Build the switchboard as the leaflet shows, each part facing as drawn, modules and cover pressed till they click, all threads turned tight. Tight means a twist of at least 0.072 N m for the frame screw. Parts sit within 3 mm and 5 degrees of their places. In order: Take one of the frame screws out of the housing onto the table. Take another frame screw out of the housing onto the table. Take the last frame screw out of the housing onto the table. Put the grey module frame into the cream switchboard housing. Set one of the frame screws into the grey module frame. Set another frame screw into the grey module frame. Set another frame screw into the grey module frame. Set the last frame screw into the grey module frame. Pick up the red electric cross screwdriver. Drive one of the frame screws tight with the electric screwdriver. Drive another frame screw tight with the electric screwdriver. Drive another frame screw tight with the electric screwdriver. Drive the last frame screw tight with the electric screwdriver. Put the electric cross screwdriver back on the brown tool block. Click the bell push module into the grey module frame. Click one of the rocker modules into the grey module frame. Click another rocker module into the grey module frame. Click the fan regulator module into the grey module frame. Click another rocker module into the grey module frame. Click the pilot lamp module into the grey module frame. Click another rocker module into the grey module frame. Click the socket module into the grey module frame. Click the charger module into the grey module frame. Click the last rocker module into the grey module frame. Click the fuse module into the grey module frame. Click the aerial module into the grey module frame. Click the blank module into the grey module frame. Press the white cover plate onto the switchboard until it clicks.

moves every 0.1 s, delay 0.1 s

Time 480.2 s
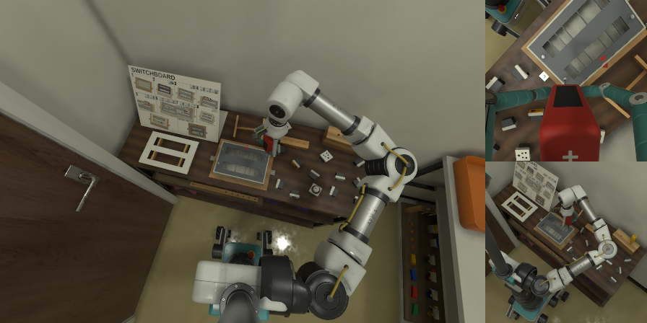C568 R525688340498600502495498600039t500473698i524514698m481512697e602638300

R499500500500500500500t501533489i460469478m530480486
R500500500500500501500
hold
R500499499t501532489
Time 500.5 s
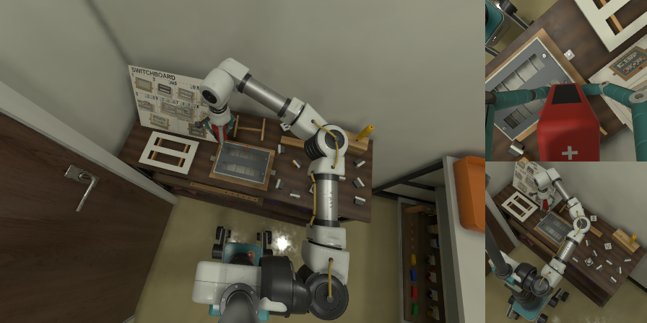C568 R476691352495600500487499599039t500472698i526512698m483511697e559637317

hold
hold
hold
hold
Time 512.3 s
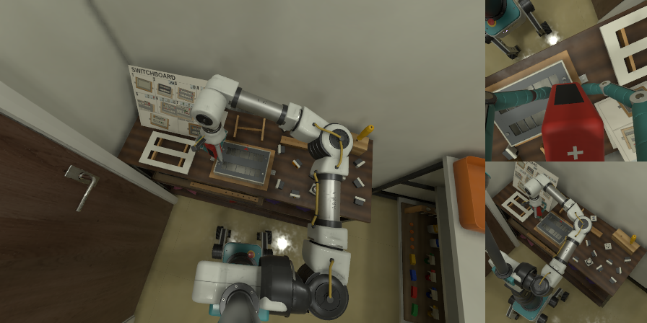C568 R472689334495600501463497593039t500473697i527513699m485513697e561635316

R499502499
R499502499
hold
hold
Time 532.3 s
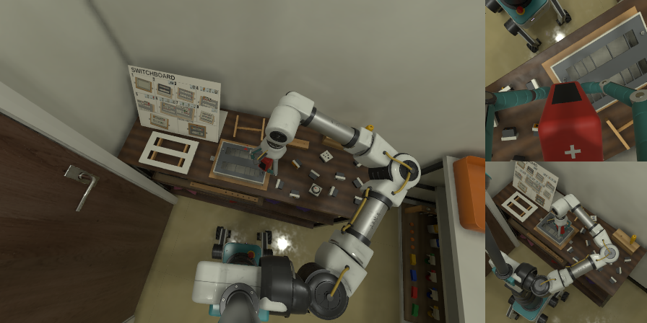C568 R521692323495600501473498596039t500472697i528511698m486512697e606642298

hold
hold
hold
hold
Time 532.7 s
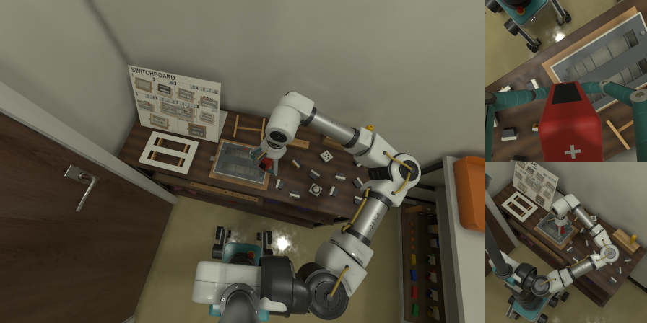C568 R521692322495600501473498596039t500472697i528511698m486512697e606642298

hold
hold
hold
hold
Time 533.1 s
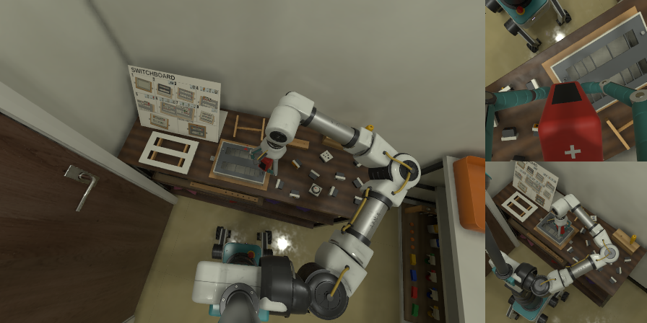C568 R521692322495600501473498596039t500472697i528511698m486512697e606642298

hold
hold
hold
hold
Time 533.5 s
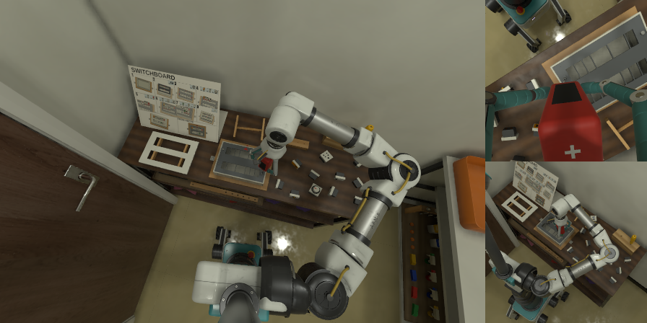C568 R521692322495600501473498596039t500472697i528511698m486512697e606642298

hold
hold
R498499499
R498497499
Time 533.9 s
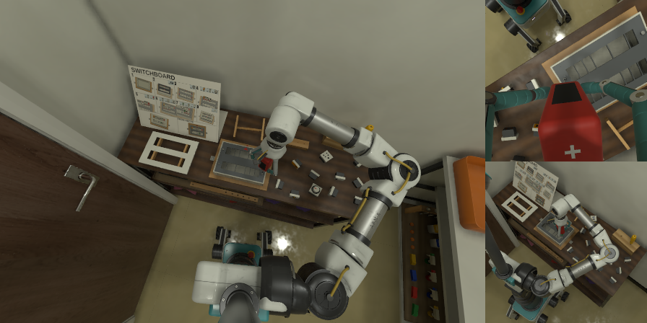C568 R521692322495600501473498596039t500472697i528511698m486512697e606642298

hold
hold
R499497499
hold
R499497499i456472478m528480487
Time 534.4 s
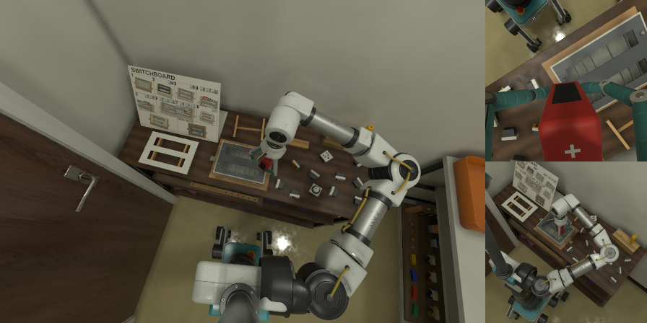C568 R521691322496600501473498596039t500472697i528511698m486512697e606642297

R499497499
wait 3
R499499499
R499500499500503500500
R499501498500518500500
R499500497500536500500
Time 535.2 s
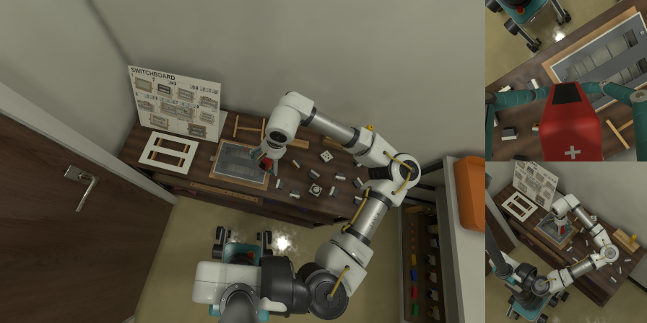C568 R521691322496600501474498597039t500472697i528511698m486512697e606642297

R498499497500549500500e502493497
R498499497500552500500
R498499497500538500500
hold
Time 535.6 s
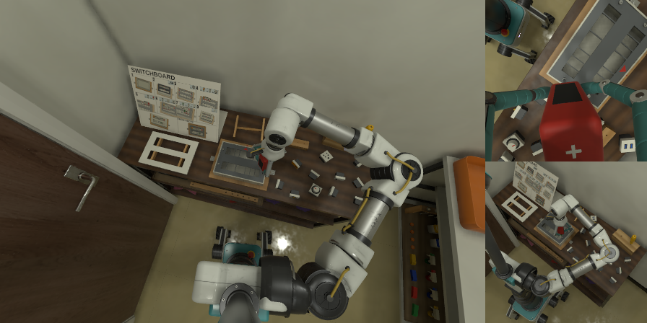C568 R521692322496600502521498598039t500472697i528511698m486512697e606640297

R499499499500507500500
hold
hold
hold
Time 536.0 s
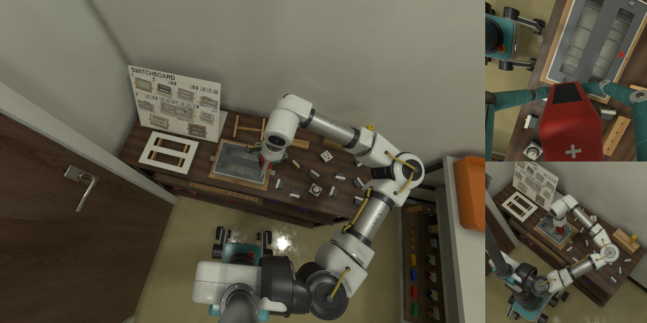C568 R521692322497600503538498592039t500472697i528511698m486512697e606639297

R498499498500520500500
R498499497500541500500
R498499496500556500500e500491498
R498499497500558500500i456471477e500490498
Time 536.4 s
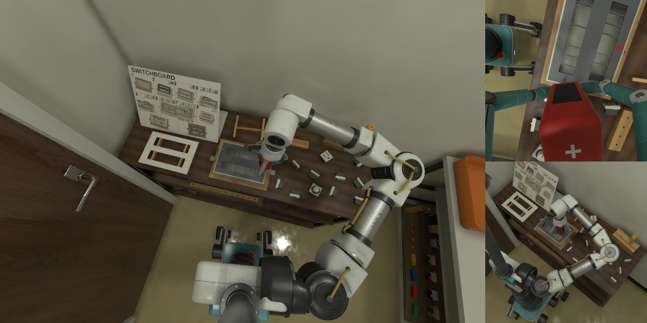C568 R521692321498600503555499584039t500472697i528511698m486512697e606638297

R498499498500542500500
hold
hold
R499499499501502500500
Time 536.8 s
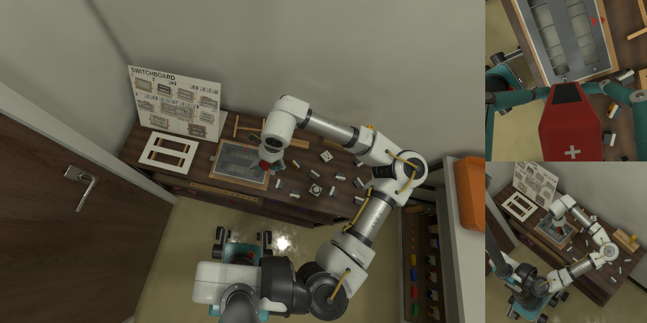C568 R521692321500600504590499544039t500472697i528511698m486512697e605635297

hold
hold
hold
R498499499500520500500
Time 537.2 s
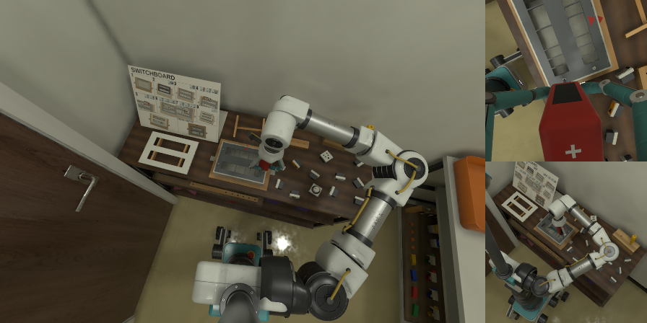C568 R521692321500600504590499543039t500472697i528511698m486512697e606635297

R497499498500540500500
R496499498500556500500
R496499498500558500500e495491501
R497499499500542500500
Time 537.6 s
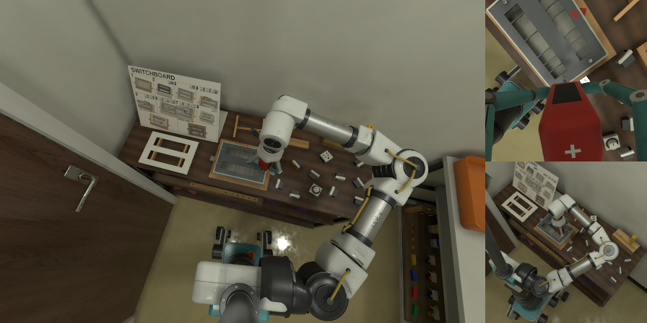C568 R521692320501600504600499509039t500472697i528511698m486512697e604634297

R498499499500523500500
hold
hold
hold
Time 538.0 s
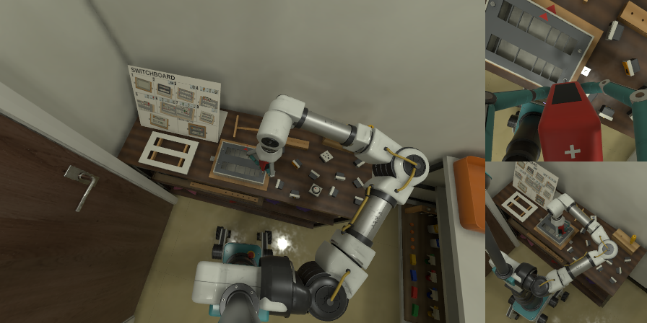C568 R520692320502600503596499472039t500472697i528511698m486512697e604632297

hold
R498499499501520499500
R497499500500541499500
R496499500500556499500
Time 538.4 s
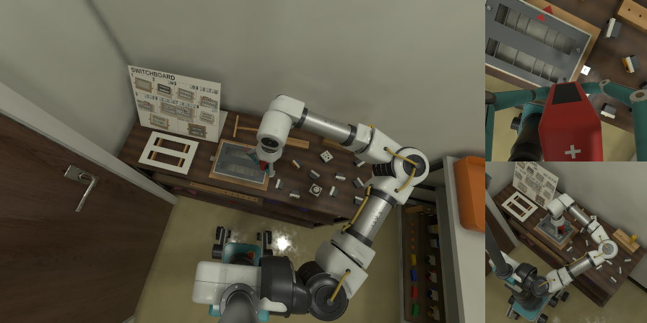C568 R520692320503600503592499461039t500472697i528511698m486512697e603632298

R496499501500558500500e496491500
R498499500501542500500
R499499500501523500500
hold
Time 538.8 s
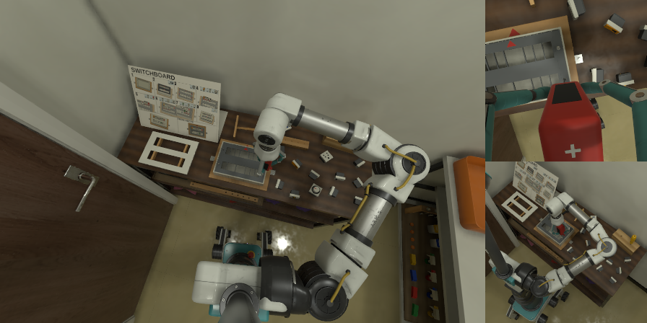C568 R520692321504600501555499417039t500472697i528511698m486512697e602629298

hold
hold
R498499500500520500500
R498499501500541500500
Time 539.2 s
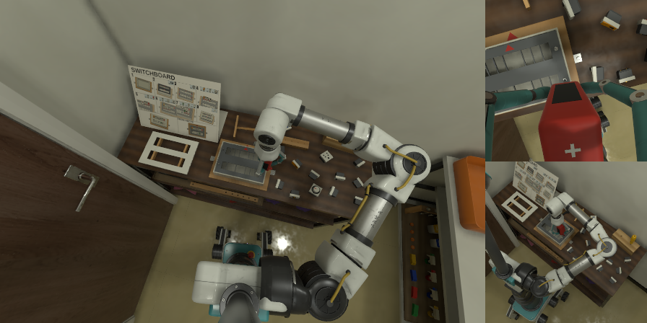C568 R520692321504600501552499414039t500472697i528511698m486512697e602628298

R498499501500557500500
R498499501500558499500i456472477m526480487
R499499501500542499500
R499499500
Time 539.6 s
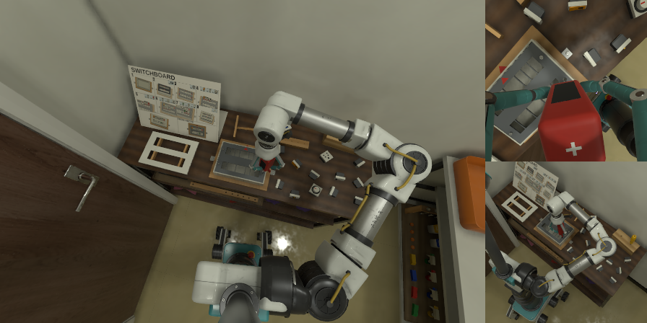C568 R519692321504600498494499400039t500472697i530509698m488514697e601627298

R499499499500508500500i454474477m523477488
hold
Ri452476477m520476488
hold
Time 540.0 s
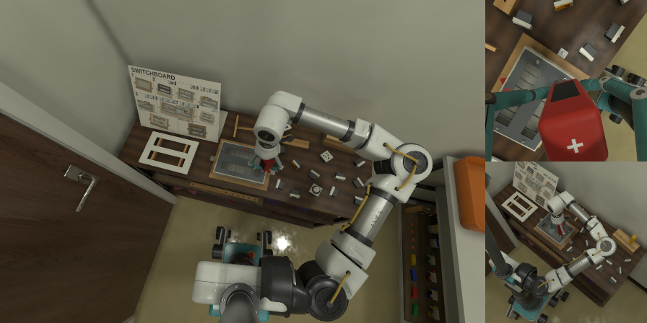C568 R519692321503600498482499402039t500472697i532508698m490514696e601627298

R500496499e500495498
R501490500i451477477m519475488e501494497
R508486503500504499500
R519484510500509499500t501531490i450477476m520474488
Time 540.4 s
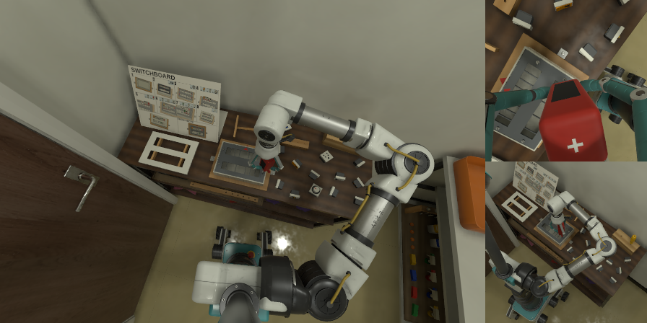C568 R520692321503600498483498402039t500472698i530509698m488513697e602626297

R535482518500514499500t500533489i453480481m529478484
R550481526501518499500
R560489531500519499500i463475484m537482481
R565494536500519499500t500532489i464473483
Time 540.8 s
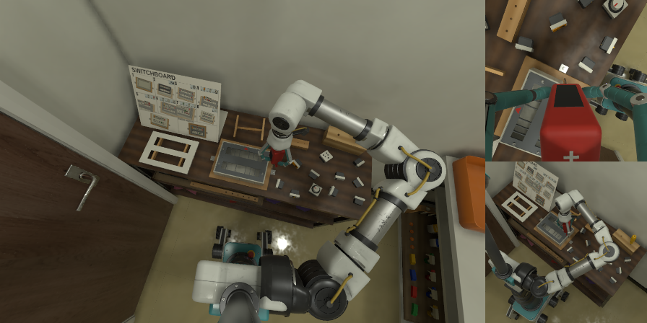C568 R532687329503600497467498405038t500473698i523515698m482511698e608626293

R568493537500519499500
R568493537500519499500i460473482m534481482e521504479
R569493536500518498500
R569494537500518498500
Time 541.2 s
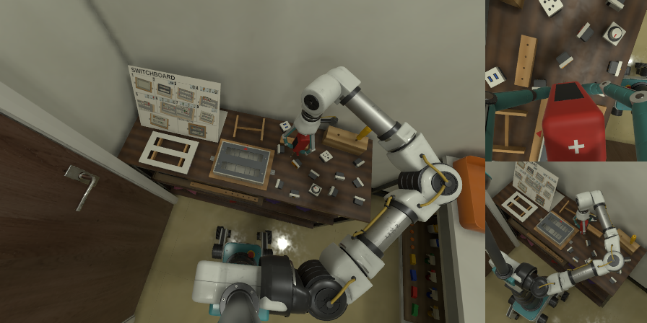C568 R554686341502600496447498415038t500473698i527512699m486513696e616628285

R569494537501518498500i457474480m531480484
R569494537501518499500
R569495536501518499500
R569495537500519498500
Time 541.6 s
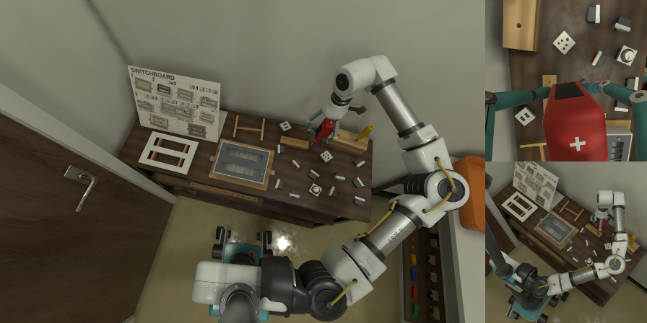C568 R578684354502600495430498428038t500473697i528512699m487513696e619629281

R568497536500520498500
R565498535500520498500
R556501530501519498500
R543504522501516498500
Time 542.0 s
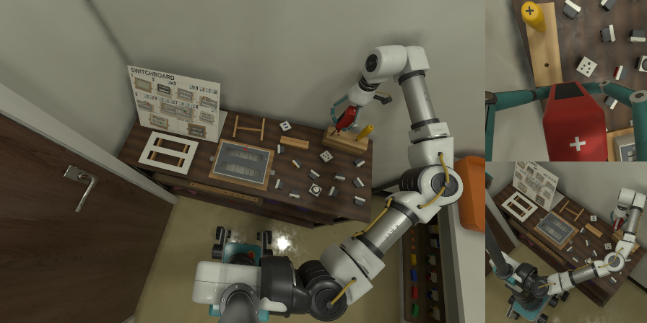C568 R598684365501600494417498444038t500473697i528512699m487513696e617629284

R526504514501511498500
R512502506
hold
hold
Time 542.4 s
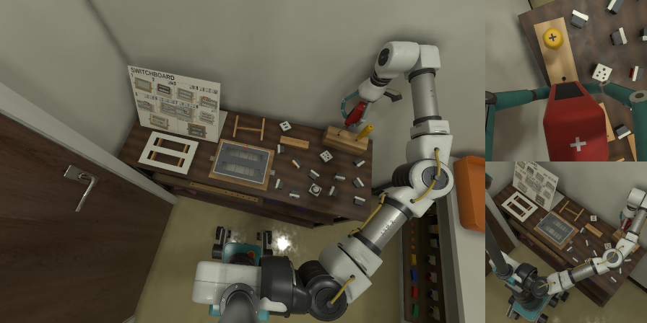C568 R611686372502600494410499457038t500473697i528512699m487513696e613630288

hold
Ri457474480m530480485
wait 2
R498498497
R499498495
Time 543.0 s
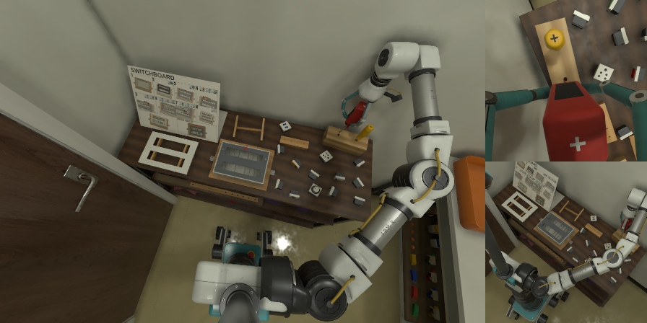C568 R611686372502600494410499457038t500473697i528512699m487513696e613630288

R500500495
R500501496
R499505497
R498509499
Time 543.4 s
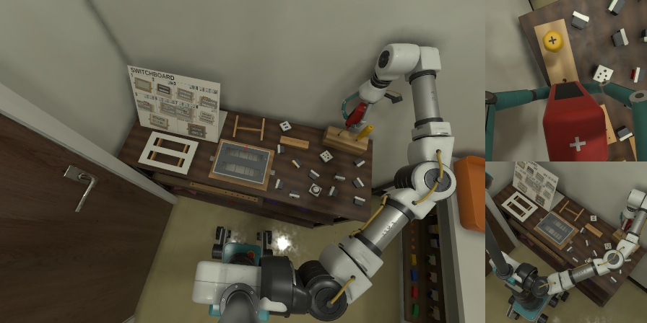C568 R611687371502600494410500457038t500473697i528512699m487513696e614630286

R498513499i457473479
R498516501
R498520501e499508505
R498522501
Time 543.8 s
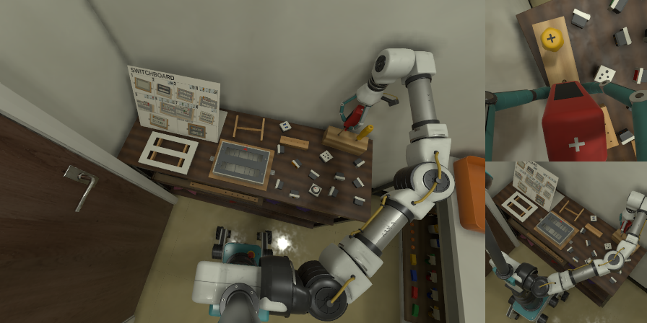C568 R611691371502600494410499457038t500473698i528512699m487513696e615633286

R498523500
R499524500
R500518500
R500512500
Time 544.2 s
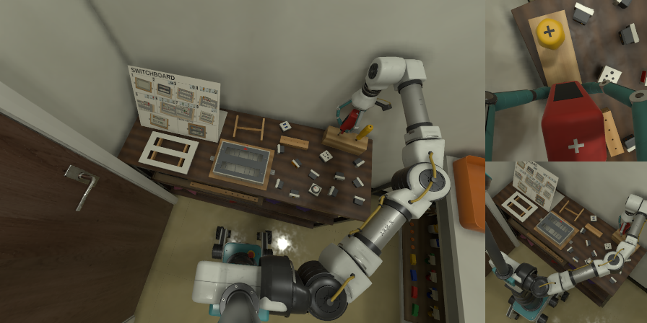C568 R611700372502600494410499457038t500473698i528512699m487513696e616636287

R499506500
R499503500t500524492i467479486m522485490
Rt500508498i488492497m508495497
Rt500499500i501500500m499500500
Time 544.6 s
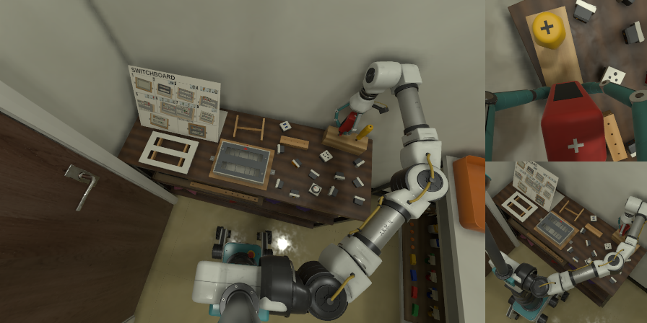C568 R611703372502600494410499457039t500473698i528512699m487513696e617637288

Rt500499500i501501500m499500500
Rt500499500i501501500m499501500
Rt500498500i501500500m499501500
Rt500494501i503503500m493503501
Rt500489501i507507500m484506502
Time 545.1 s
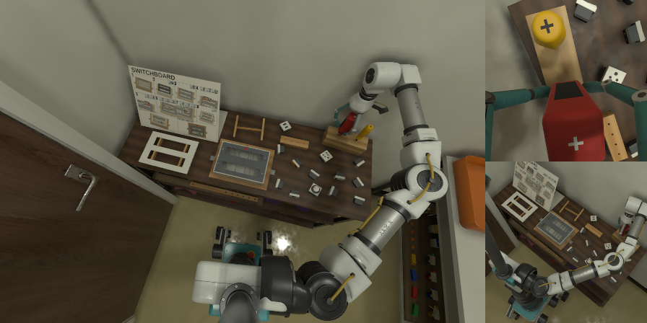C568 R611703372502600494410499457045t500470698i531514699m484515697e617637288

Rt500491501i505506500m484505502
Rt500496500i502503500m488503501
Ri499501500
Rt500500501
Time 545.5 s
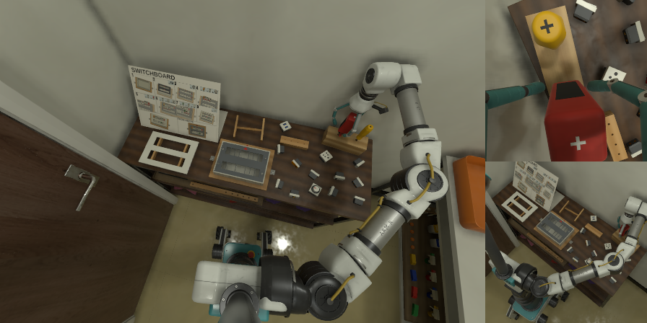C568 R611703372502600494410499457068t500459699i536520699m468520699e617637288

Rt500500501m499500501
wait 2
R500490497501500500500
R501481494503500501500
R501465493504500501500
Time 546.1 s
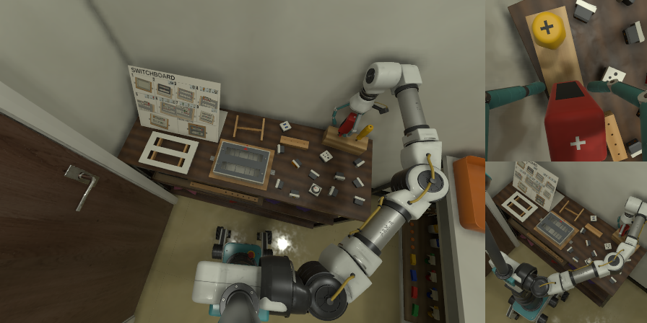C568 R611702371502600494410499457069t500459700i536520699m465520700e617637287

R500454492504500501500
R498446495503500501500
R497444496502500501500t500503500i498499500m502499500
R497447497502498501500t500505499i495497499m506497499
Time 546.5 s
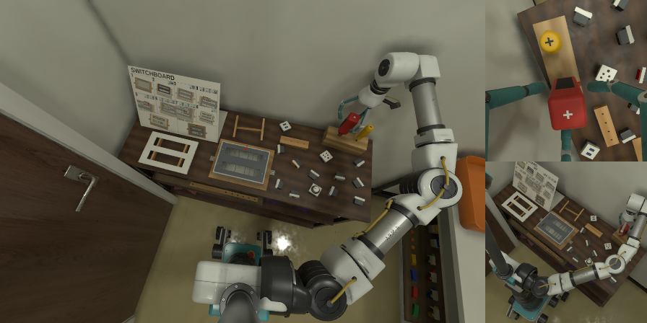C568 R611688370501600499410500457069t500460700i536520699m465520700e619632283

R497451497501495500500t500513497i485491497m516491496
R494451495500483500500t500502500i497499500m503498500
R489445493500469499500t500496501i504503501m495503501
R481437488500455499500
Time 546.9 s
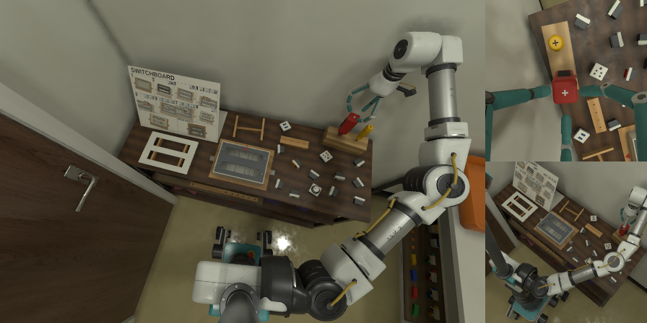C568 R610671369500600500415500447050t500467699i527516698m474515698e616625283

R474434483500446499500e485466499
R467439478500440499500e487459490
R461448475500437498500e490458483
R457463472500436498500e495465481
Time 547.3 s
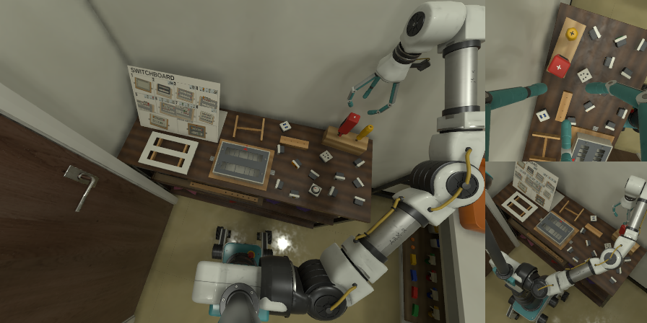C568 R603652365501600501454501411063t500463699i533519699m468519699e612614282

R454478470499435499500e500475480
R453498469499436499500e507487481
R452514469498436499500
R452531469499437499500
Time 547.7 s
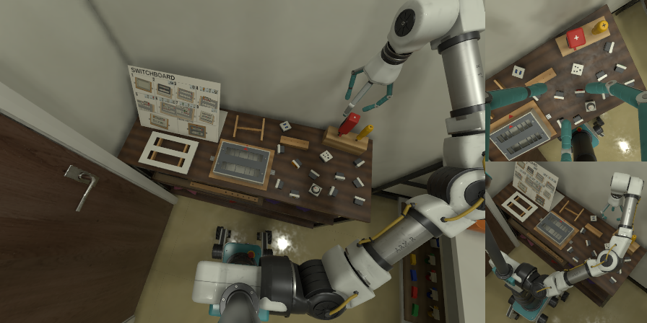C568 R587644354503600502536501407063t500463699i533519699m468519699e612604275

R453544470498439499500
R458556473498443499500e519526496
R463562475498447499500e517527498
R468568479498452500500e515528500
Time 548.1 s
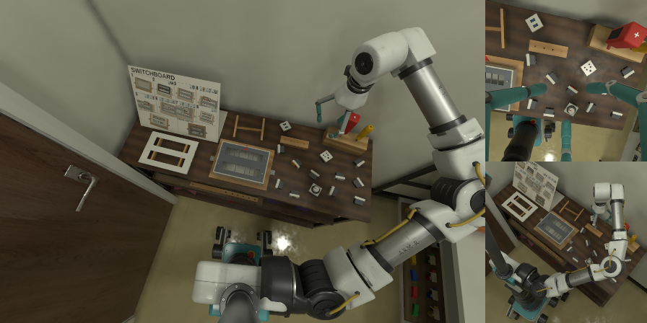C568 R572660345504600502588498453063t500463699i533519699m468519699e617609272

R471570481499456500500
R476573484499460500500
R478574486499462499500
R482575488499464499500
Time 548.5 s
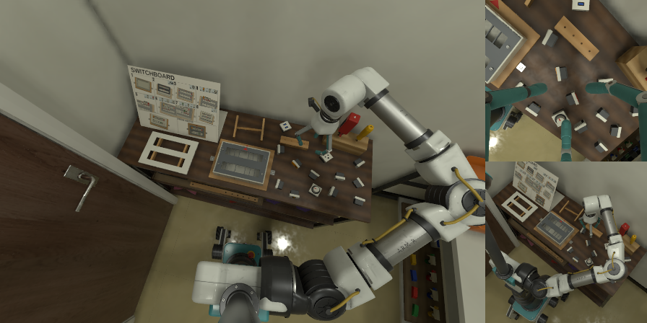C568 R563684339504600503600496503063t500463699i533519699m468519699e621617272

R484575490499465499500
R488574491499466499500
R490570493499468499500
R493558495499476500500
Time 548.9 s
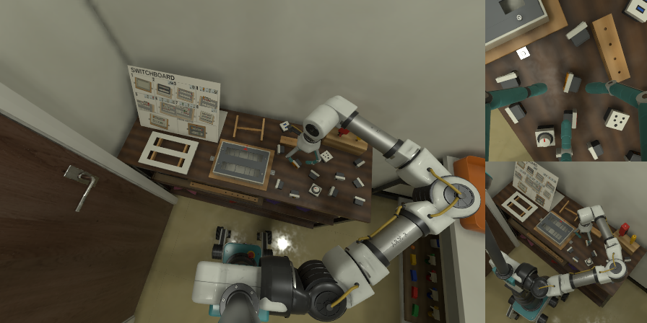C568 R559710336505600503590495543063t500463699i533519699m468519699e623628276

R495542497500485500500
R498524498
hold
hold
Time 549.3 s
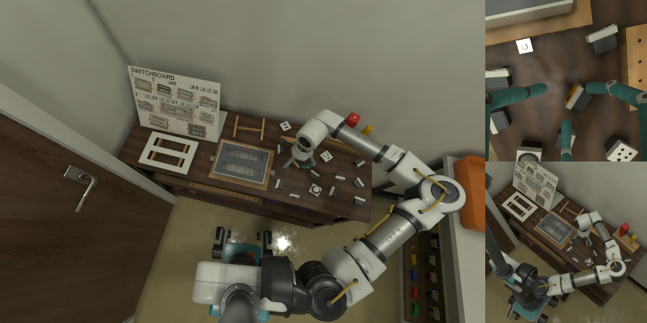C568 R557724335504600503581495558063t500463699i533519699m468519699e623636278

R499499499500500500500
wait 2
R499506499e499501501
R499514500t500503500i498499500m502499500
R499520500i497498500m503498500
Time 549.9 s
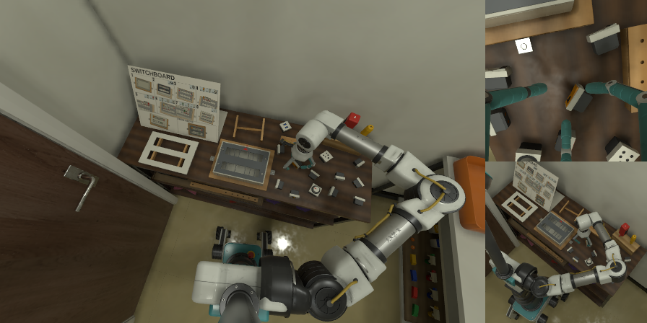C568 R557725335504600503581495558063t500463699i533519699m468519699e623636279

R499521500t500508498i490494498m510494498
R499516499t500501500i499499500m501499500
R499511499500500500500t500498501i502501501
Rm496503501
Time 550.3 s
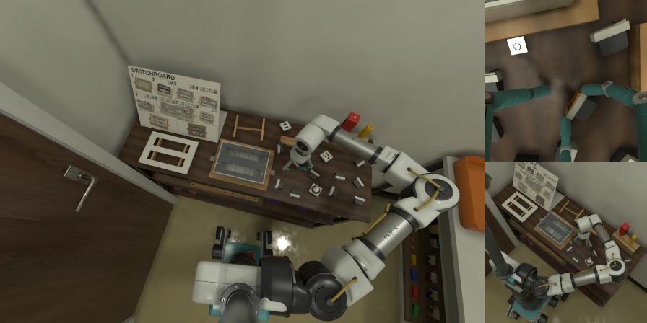C568 R557732335504600503581495558052t500467699i529516699m472516699e623638280

Rm498501500
hold
Rt500503500i498499500m502499500
Rt500506500i496498500m504498500
Ri496498500
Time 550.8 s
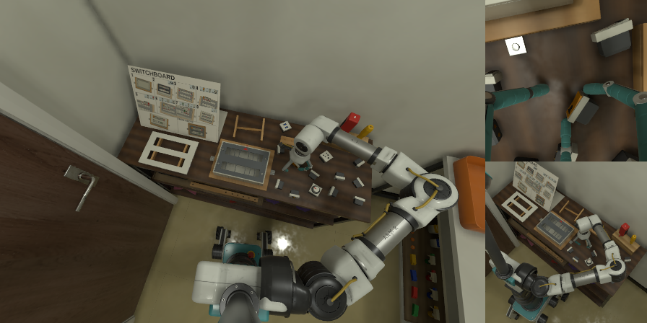C568 R557733335504600503581495558057t500466700i530517700m470517699e623639280

Rt500504500i496497500m504498500
Ri498499500m502499500
Rt500507498i491495498m508496498
Rt500512496i484492495m516492495
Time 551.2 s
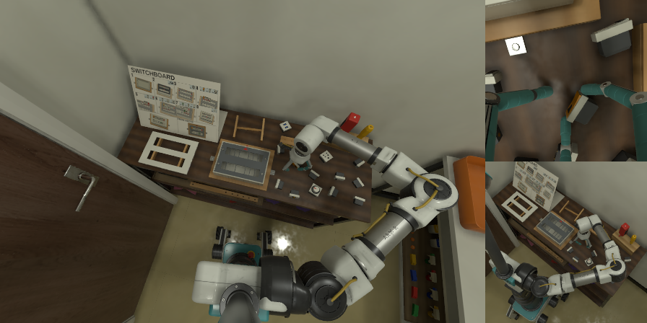C568 R557733335504600503581495558048t500472700i527515700m472515699e623639280

Rt500515495i479489493m521489494
Rt500494502i497502501m503501501
Rm503504502
Ri497506501m504505501
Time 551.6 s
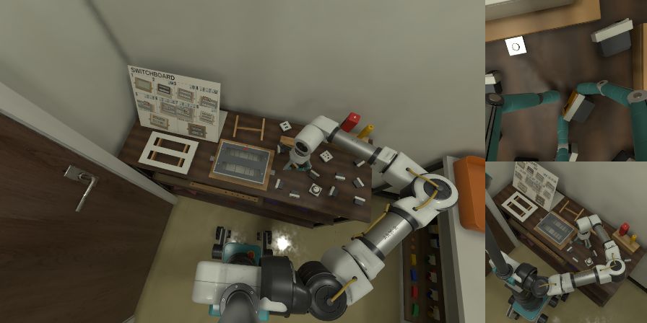C568 R557733335504600503581495558041t500479698i527511700m473512699e623639280

Ri495503500m506503500
hold
Ri494501499m507501499
Ri493500499
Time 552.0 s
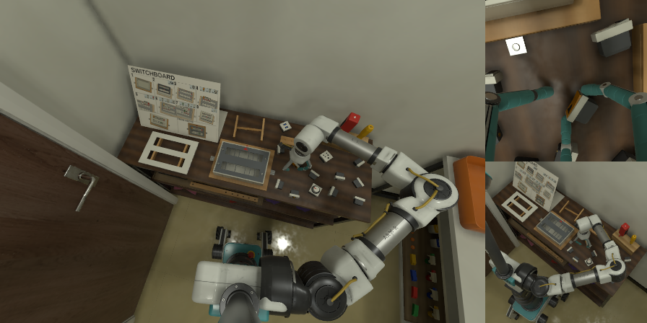C568 R557733335504600503581495558047t500473700i527515701m473516700e623639280

Rm508499499
R499494499i492499498
R498485499500501501500m509499498
R493472501501504506500i491499498m509498498
R484460502503509515500i490498498m510498498
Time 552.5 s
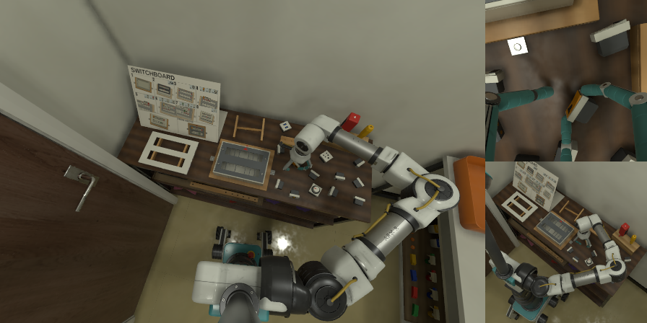C568 R557731335503600503582496558046t500473700i527515700m474515700e623639280

R470455505504515524500m510498498e517501475
R454456508503519531500i489498498m510497498e515507479
R440461512502520534500m511497497e509510488
R430469514500519534500i488497497e504517498
